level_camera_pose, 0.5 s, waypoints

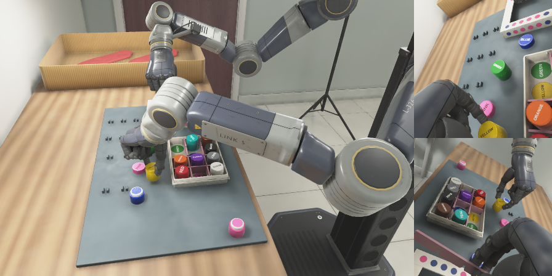R -86 427 790, 15 98 -12, -3 -12 -99, 0, tips 16 40 124, 24 53 125, 6 52 125, -10 43 56, -22 41 51. L -111 457 542, 0 100 0, 67 -1 -74, 15, tips 15 -26 124, 16 -67 125, 7 -44 65, -10 -41 58, -21 -41 53. Base. Camera 513, 1 57 82, 100 -3 0
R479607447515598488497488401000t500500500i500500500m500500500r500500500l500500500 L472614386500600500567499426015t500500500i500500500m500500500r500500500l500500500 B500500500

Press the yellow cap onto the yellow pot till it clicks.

R481607437t501518493i498492497m500491496 L475607383500600500567500426001t501490498i501510498m500499498r499499498l500499498 B499500500
